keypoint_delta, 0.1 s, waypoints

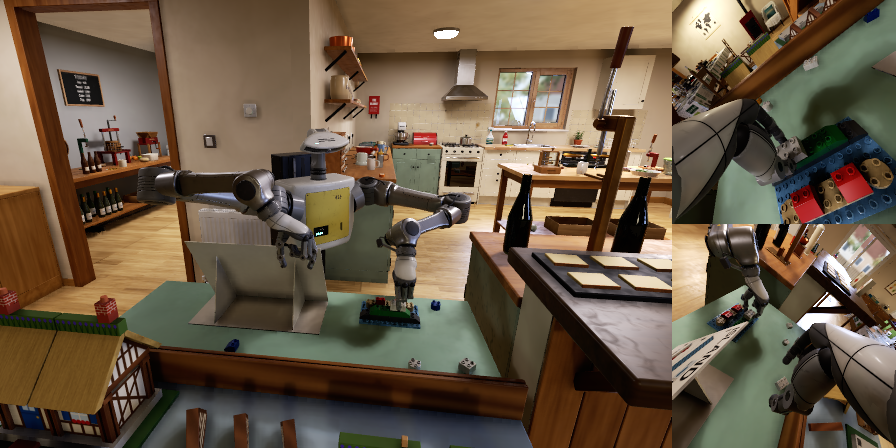R -102 380 844, -1 100 1, 99 2 -13, 35, tips 13 16 134, 16 86 135, 6 47 80, -11 43 71. L 202 571 964, -1 100 0, 12 0 99, 13, tips 15 -31 133, 17 -71 135, 7 -48 68, -11 -47 60. Base. Camera 637, 0 30 95, 100 0 0

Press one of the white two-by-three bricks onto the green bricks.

R500500500496500500505500499t500500500i500500500m500500500r500501499 L501512502500500487504500513t503459481i507543478m500500500r500501500 B500500500
